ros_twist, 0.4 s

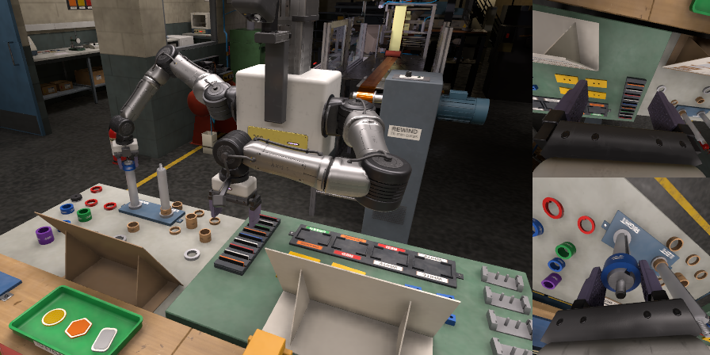R 64 -687 228, -7 -7 -100, -71 70 0, 52. L 446 44 388, 0 0 -100, 0 -100 0, 94. Base. Camera 1111 425 865, -82 -37 -44, -42 91 2

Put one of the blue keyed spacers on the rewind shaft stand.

right_twist: {linear: {x: 0.001, y: 0.001, z: 0.000}, angular: {x: -0.47, y: 0.46, z: 0.00}}
right_gripper: {position: 0.050}
left_twist: {linear: {x: 0.000, y: 0.000, z: 0.000}, angular: {x: 0.00, y: 0.00, z: 0.00}}
left_gripper: {position: 0.094}
cmd_vel: {linear: {x: 0.000, y: 0.000}, angular: {z: 0.000}}
